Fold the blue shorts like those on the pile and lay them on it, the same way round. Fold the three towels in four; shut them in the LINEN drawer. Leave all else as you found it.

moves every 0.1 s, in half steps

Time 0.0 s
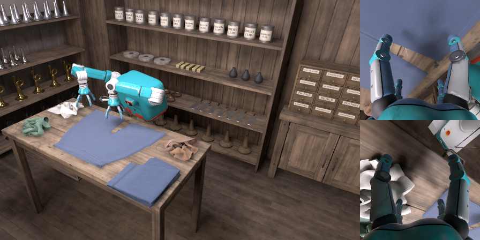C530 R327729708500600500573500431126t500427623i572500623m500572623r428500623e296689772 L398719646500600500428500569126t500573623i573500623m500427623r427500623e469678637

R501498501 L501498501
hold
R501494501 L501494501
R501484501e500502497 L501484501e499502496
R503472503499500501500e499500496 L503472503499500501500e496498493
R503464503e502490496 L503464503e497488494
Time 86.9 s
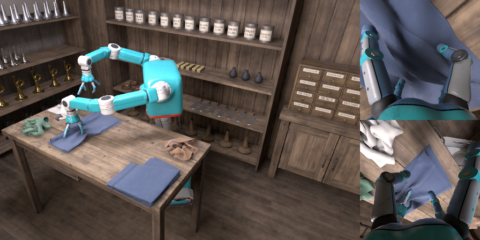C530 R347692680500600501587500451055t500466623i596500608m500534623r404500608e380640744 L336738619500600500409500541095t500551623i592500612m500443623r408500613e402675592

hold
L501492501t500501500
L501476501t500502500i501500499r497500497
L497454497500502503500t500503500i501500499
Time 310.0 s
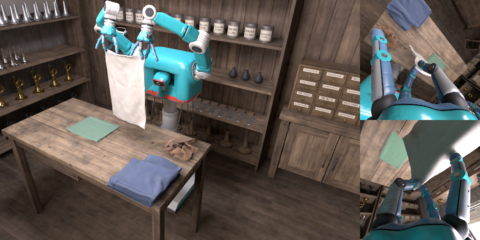C530 R404599614484595473452469418000t500490621i576500622m500503624r425500622e383584684 L457599582485595474451470418000t500503624i585500618m500489624r425500621e530582599

hold
hold
hold
hold
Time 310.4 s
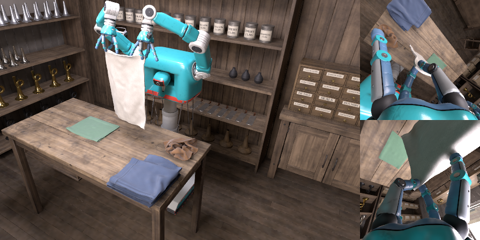C530 R404599614484595473452469418000t500490621i576500622m500503624r425500622e383584684 L457599582485595474451470418000t500503624i585500618m500489624r425500621e530582599

hold
hold
hold
hold
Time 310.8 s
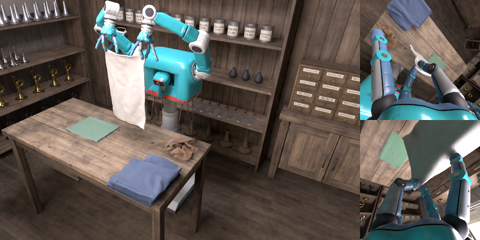C530 R404599614484595473452469418000t500490621i576500622m500503624r425500622e383584684 L457599582485595474451470418000t500503624i585500618m500489624r425500621e530582599

hold
hold
hold
hold
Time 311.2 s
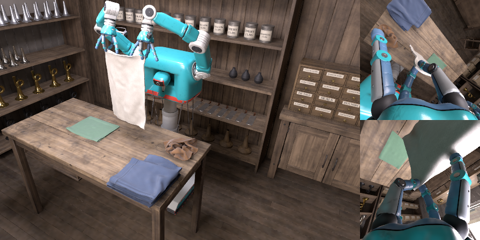C530 R404599614484595473452469418000t500490621i576500622m500503624r425500622e383584684 L457599582485595474451470418000t500503624i585500618m500489624r425500621e530582599

hold
hold
hold
hold
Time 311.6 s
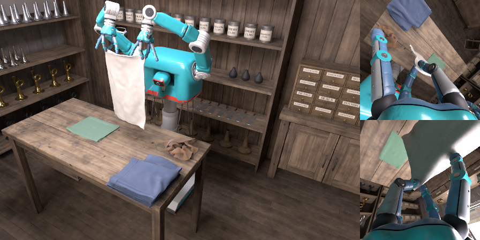C530 R404599614484595473452469418000t500490621i576500622m500503624r425500622e383584684 L457599582485595474451470418000t500503624i585500618m500489624r425500621e530582599

R500502497 L501502499
R497508491 L499508493
R495514486501500499500 L495516486
R491518481 L492520483501500499500
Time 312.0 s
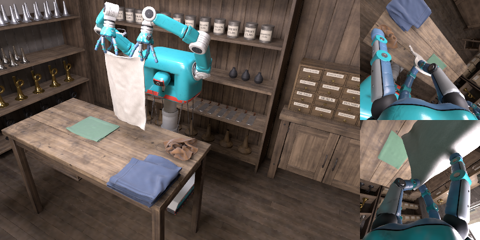C530 R404601612485595473451469418000t500490621i576500622m500503624r425500622e383585683 L456602580485595474451470418000t500503624i585500618m500489624r425500621e529583598

R488524478503498500500 L489524480
R488528476503498500500 L488528478501498499500
R487528474501500499500 L488530476
R487528474501500499500 L488530476501500499500
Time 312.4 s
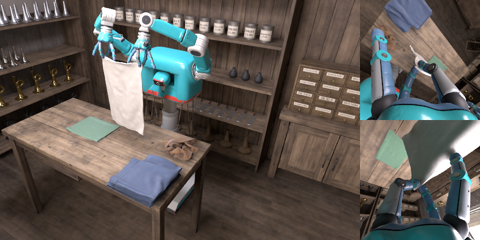C530 R401608606486596475452471417000t500490621i576500622m500503624r425500622e383588679 L454608575486596475452471417000t500503624i585500618m500489624r425500621e527586595

R487528474 L488530476501500499500
R487528474501500499500 L489530477501500499500
R487528474 L489530477503500500500
R487528474503498500500 L489530477503500500500
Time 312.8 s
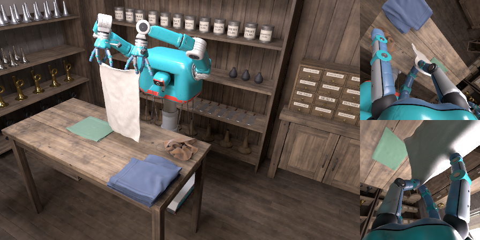C530 R398614600487596476452473417000t500490621i576500622m500503624r425500622e383592675 L451615569487596477452473417000t500503624i585500618m500489624r425500621e525590593

R488528473503498500500 L489530477501498499500
R489528474501500499500 L489530477501498499500
R491532478503500497500 L492532483503500497500
R492534486503500497500 L496536493503500497500
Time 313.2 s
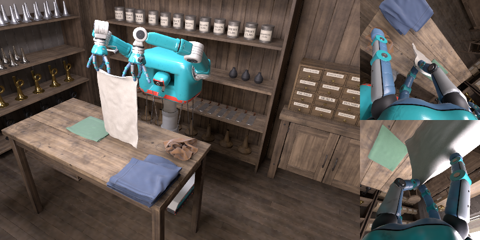C530 R395621594488597478452475416000t500490621i576500622m500503624r425500622e384597670 L448623564488597479452476416000t500503624i585500618m500489624r425500621e522594591

R501534499506500497500e493514498 L504536504506500497500
R511532514506500497500e486508505 L511532517506500497500
R516528526506500497500e480508511 L516528526506500497500
R517526533507500496500e477508513 L517526530506500497500
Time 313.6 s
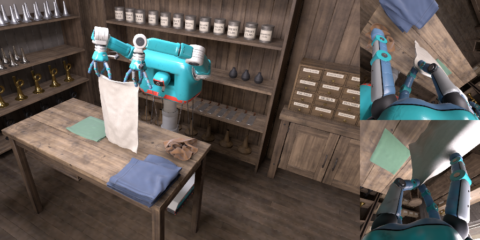C530 R396629596490598483452480415000t500490621i576500622m500503624r425500622e381599671 L450631567490598483452480415000t500503624i585500618m500489624r425500621e525597588

R517524533506500495500e478506515 L516524532507500496500
R519522532504500496500 L517524530
R519524532 L517524530504500499500
R519524532504500499500 L519524532504500499500
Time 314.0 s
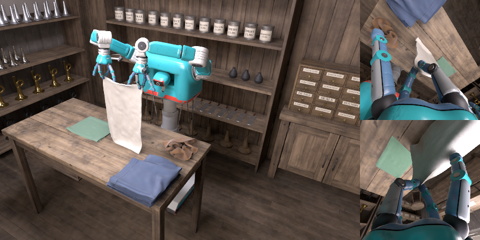C530 R400635602492599486451484414000t500490621i576500622m500503624r425500622e376600674 L454637573492599486452484414000t500503624i585500618m500489624r425500621e529598586

R519526532 L516526532
R517526530 L516526529501500499500
R517526530 L516526529
R516526532499500499500 L517526530501500499500
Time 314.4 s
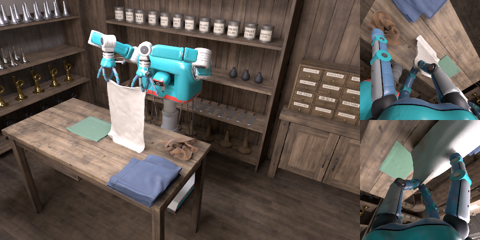C530 R404642609492599487451485414000t500490621i576500622m500503624r425500622e372602677 L457643579493599488452486414000t500503624i585500618m500489624r425500621e533599585

R517526530 L517526530
R517528530499500501500 L516528532501502499500
R517528530 L516526529
R517528530 L516526529503500500500
